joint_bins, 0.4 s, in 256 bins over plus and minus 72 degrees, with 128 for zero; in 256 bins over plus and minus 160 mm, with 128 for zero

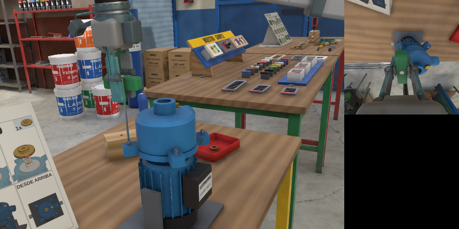R joints -15 101 208 208 -2 -103 -168, 875 222 306, -2 -3 -100, 5 -100 3, 20. Torso joints 613. Base. Camera 490 680 451, 50 -81 -31, -86 -51 -5

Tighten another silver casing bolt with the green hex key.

128 128 128 128 128 128 127 31 128 128 128 128
